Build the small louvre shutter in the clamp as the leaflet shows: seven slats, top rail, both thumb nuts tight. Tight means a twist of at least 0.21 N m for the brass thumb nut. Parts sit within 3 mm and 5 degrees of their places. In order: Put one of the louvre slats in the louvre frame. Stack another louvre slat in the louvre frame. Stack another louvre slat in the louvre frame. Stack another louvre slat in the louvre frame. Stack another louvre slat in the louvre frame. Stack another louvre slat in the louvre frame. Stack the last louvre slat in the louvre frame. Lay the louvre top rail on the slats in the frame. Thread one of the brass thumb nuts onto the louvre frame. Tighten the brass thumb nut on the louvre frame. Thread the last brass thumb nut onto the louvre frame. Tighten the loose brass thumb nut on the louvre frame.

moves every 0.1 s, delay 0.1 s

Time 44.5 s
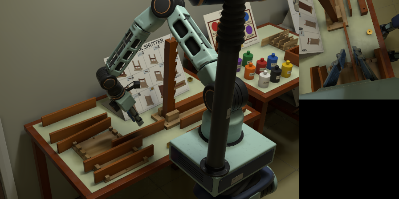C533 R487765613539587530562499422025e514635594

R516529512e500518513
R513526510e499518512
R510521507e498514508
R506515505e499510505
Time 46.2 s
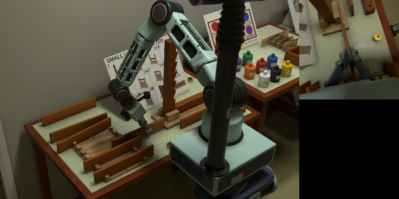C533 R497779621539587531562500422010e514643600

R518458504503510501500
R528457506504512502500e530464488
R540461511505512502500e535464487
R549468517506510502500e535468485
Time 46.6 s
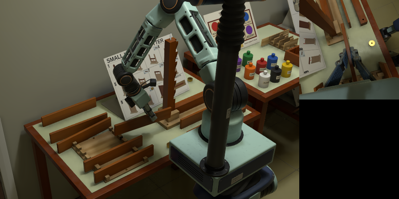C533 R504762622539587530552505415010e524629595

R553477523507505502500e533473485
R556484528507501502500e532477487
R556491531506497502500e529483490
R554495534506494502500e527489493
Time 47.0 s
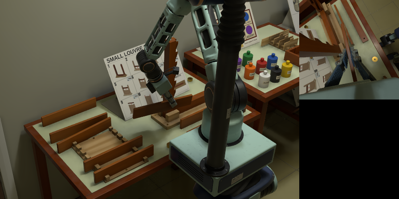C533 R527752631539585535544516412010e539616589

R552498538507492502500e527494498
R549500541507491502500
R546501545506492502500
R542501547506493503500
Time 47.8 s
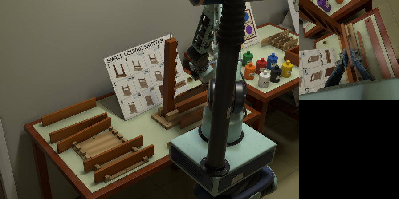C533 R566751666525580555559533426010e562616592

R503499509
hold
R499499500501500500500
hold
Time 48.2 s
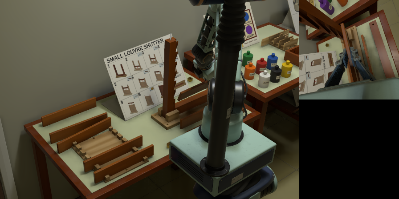C533 R568751670524579556559534427010e564617594

R500500500
hold
R499500502
R497499504
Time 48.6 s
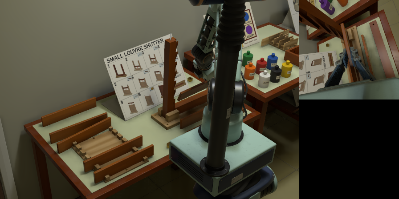C533 R568751670524579557559535427010e565618594

R495499507
R494498510500499500500
R495499510
R497500508
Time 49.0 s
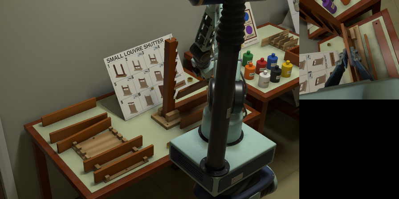C533 R566751674524579557560535428010e563618594

R499500506
R500501505500501501500
R498503505500502501500
R497505506500503501500
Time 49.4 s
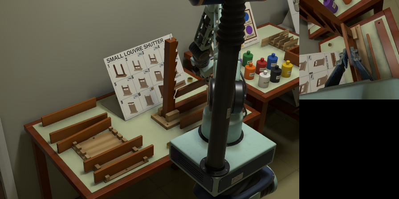C533 R565751676523579556558535427010e562619596

R496511506
R496516506
R495522507
R494525507
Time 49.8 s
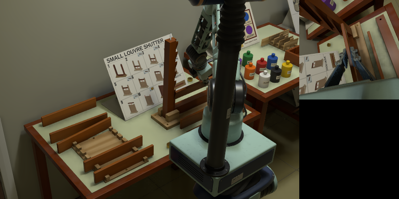C533 R564757678525579556557535426010e561623600

R495523507
R496519505
R497512503
R498507502499500500500
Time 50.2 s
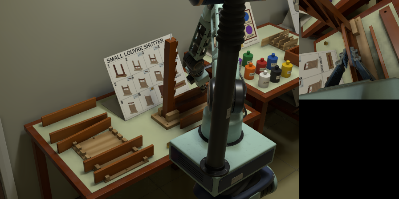C533 R562766681524579556557535426010e561631606

hold
hold
R500500500
hold
hold
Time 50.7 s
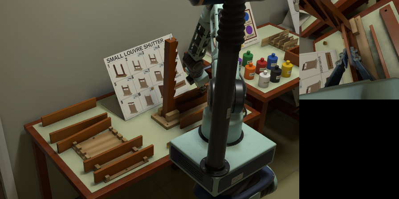C533 R562766681525579556557535425010e560633607

hold
R500501501500500500515
hold
hold
R500500499
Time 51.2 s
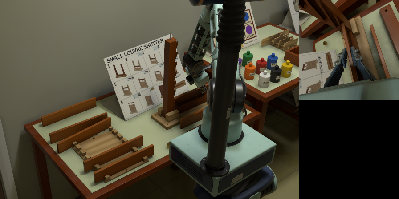C533 R561767682525579556557535425022e560633607

R500499499
R501496498
R502493496500500500509
R504483491
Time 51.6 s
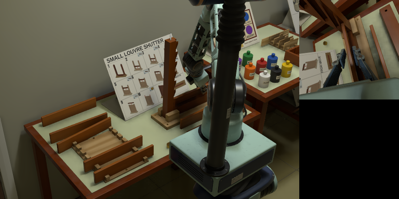C533 R562766681525579556557535425026e560632607

R506474486499499499500
R504472476496499496500
R500478466494499493500
R493490459491499490500
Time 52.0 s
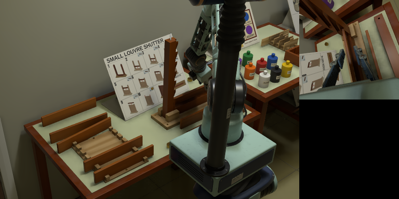C533 R564757675526580554558532425035e559623599

R489503455488500488500e475494492
R487513461488501489500
R488519470489502491500
R490518480492503494500
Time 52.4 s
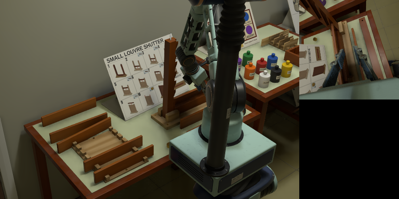C533 R559756657538582542562512422035e550619595

R493513489495503496500
R497507494
hold
R500500500499500500500
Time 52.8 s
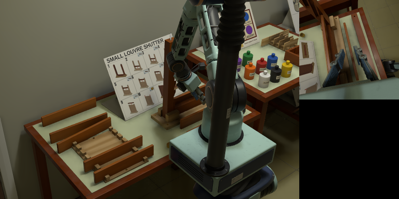C533 R556762651545583534560501420035e545624599

hold
hold
R505504503
R510509506500500500488
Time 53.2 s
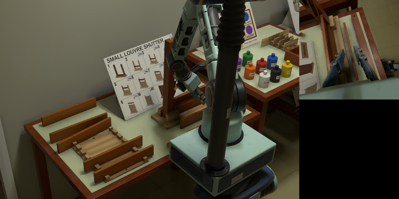C533 R556762651545583533560500420035e545624599

R516516512
R520521516
R520524516
R519525514
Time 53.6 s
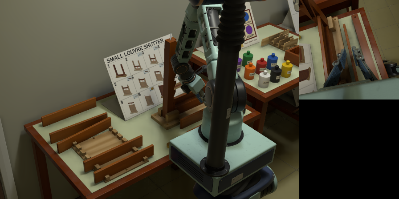C533 R562768656545583533559500420023e547629604

R515525511
R512522509
R508515506e506514509
R505509504
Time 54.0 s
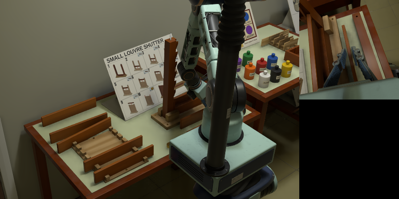C533 R569779661545583533559500420022e549638610

R502505502
hold
hold
R500499500500500500478
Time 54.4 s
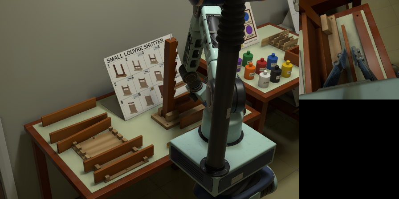C533 R571781662545583533560500420022e550641612

hold
hold
hold
hold
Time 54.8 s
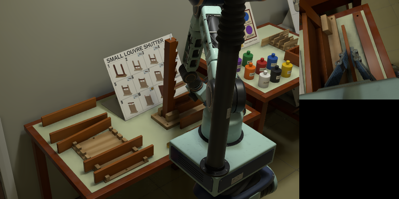C533 R571781662545583533560500420011e550641612

hold
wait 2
R499497499
R498491499
R495481496501500501500
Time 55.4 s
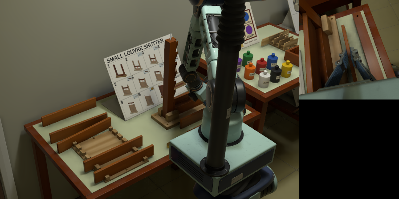C533 R571780662545583533560500420010e550640611

R492470493502500501500
R491458495504499503500
R492450499506498505500
R496444508510498508500
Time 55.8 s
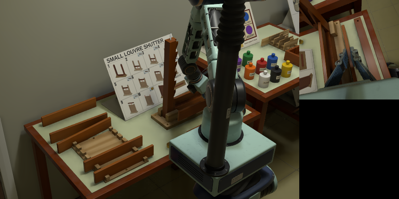C533 R567766660541583538561506421010e550629604

R500444517513499510500
R503451522512499509500
R502462522510499508500
R500474518507500506500
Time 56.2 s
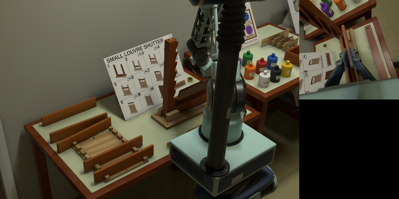C533 R567743667530579553560527425010e556613588

R500485513505500503500
R500493507
hold
hold
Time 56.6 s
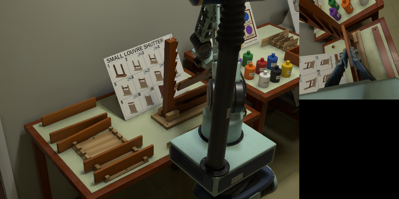C533 R567738672526577558559534427010e558610585

hold
R499500501
R498500503
R496501506500499501500
R496501508
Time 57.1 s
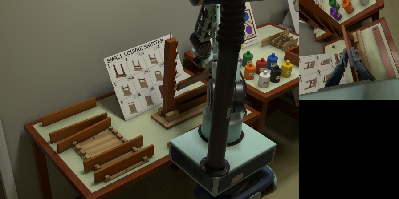C533 R567737672526577558559534427010e558610585

R498500507
R500500506
R500501506500502500500
R497504506500503501500
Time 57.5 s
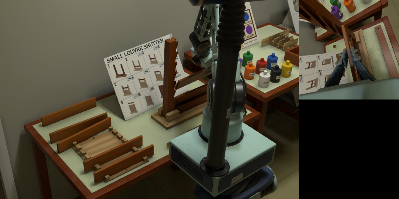C533 R566738675525577558559535428010e557611586

R496509506500503501500
R496515506e502511514
R495521506e503515518
R494525507e502518521
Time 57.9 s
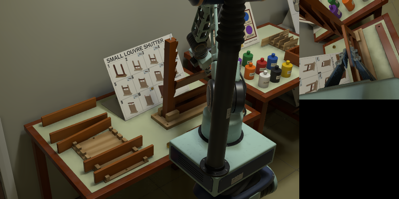C533 R564742677527578557557535425010e557614590

R494525507e500519519
R496521506e500516516
R497514503500500500500e500511510
R498508502e500506506
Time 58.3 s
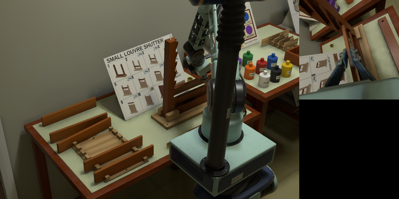C533 R562752681527578557556535425010e557622599

Re500502502
hold
hold
R500500500
hold
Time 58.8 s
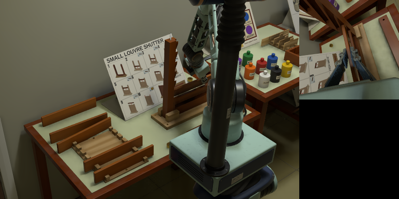C533 R562754681527578557556535425010e557623600

hold
hold
R500501500500500500515
hold
hold
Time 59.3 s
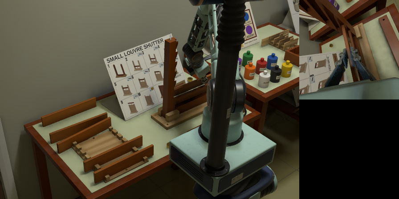C533 R562754681527578557556535425011e557623600

hold
R500498499
R501494498
R503487494500500500513
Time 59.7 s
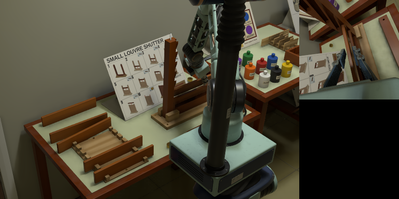C533 R562754681527578557556535425026e557623600

R505476487
R505469479499501499500
R499470467497503499500
R490476458497505498500
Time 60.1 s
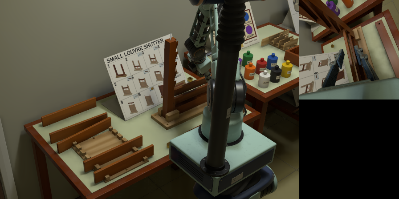C533 R564744675527578557556535425039e556615592

R483481450496506497500
R476486447496506497500
R470491448497505498500
R465496452497504498500
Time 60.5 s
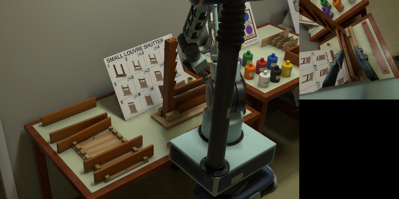C533 R557735655534579551551530420039e551606577

R458500456497503498500
R453504463
R449508471e479507506
R446510480500499499500e477512513
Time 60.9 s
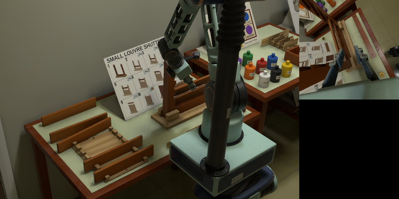C533 R539735637537580548549527417039e544603571

R444511491501497500500e473515516
R446511499501495501500e473516515
R453509505502495501500e477515513
R465507507502495501500
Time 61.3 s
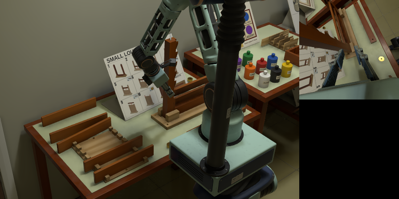C533 R515739632535579550552528419039e533609577

R477505507501496501500
R488502505
R495501503
hold
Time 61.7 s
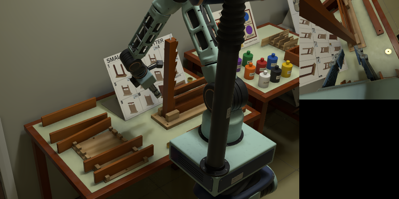C533 R504741634532578553556530422039e527614580

hold
hold
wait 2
B503503500
B508510500
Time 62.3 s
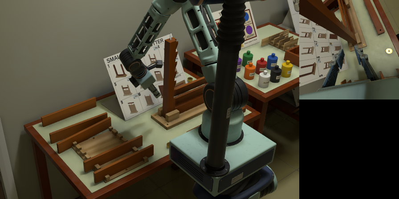C533 R504741635532578553556530423039e527614580

B515519500
B520526500
R499500500 B523530500
B523530501
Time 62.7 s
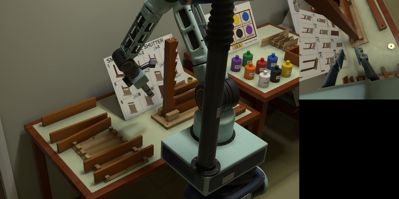C533 R495741635532578553556530423039e518614580

B522528501
B518523500
B512515500
B506506500
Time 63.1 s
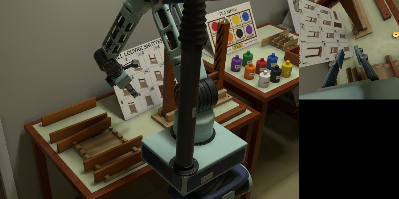C533 R479741635532578553556530423039e503614581

hold
hold
hold
hold
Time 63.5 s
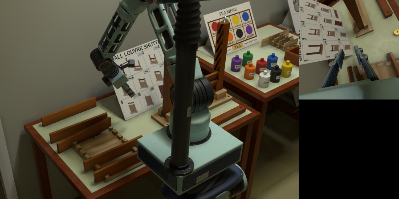C533 R477741636532578553556530423039e501614581

hold
R492501500
R482503501
R467506502499500499500
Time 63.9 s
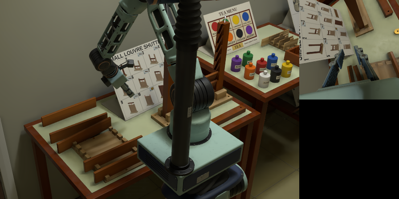C533 R475741635532578553556530423039e500614581

R453509503499501498500
R445510504
R441510504499501499500
R442510504500502499500
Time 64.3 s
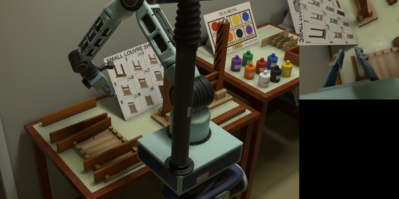C533 R455745637535578552555527421039e489623586

R440512506
R442514508500500500500
R443516510e468548503
R445520512
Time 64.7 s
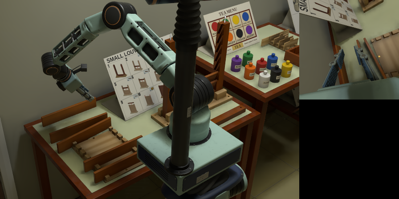C533 R429750640537579550554525420039e474640588

R450522514501498501500
R457521514501496501500
R467519513501496501500
R479514511501496501500
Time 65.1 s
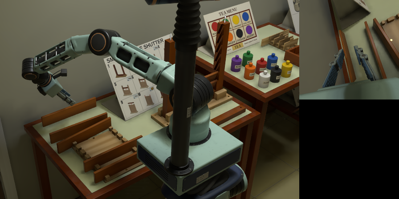C533 R410759645536579550556524420039e461664586

R487510508
hold
R498501502501499501500
hold
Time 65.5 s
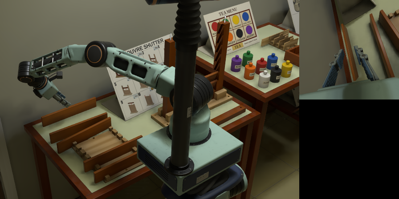C533 R405763647535579551557525422039e457675584

hold
R504503504
R508509510
R514517517
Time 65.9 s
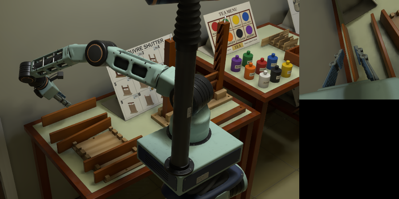C533 R406764649534579551558526422039e458674584

R517523522501499501500
R517525522
R515525520
R512525518
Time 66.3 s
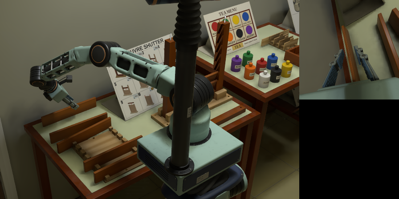C533 R413773657533578552558527423039e461677589

R509521515
R506515510
R504510506500500500500
R502504503
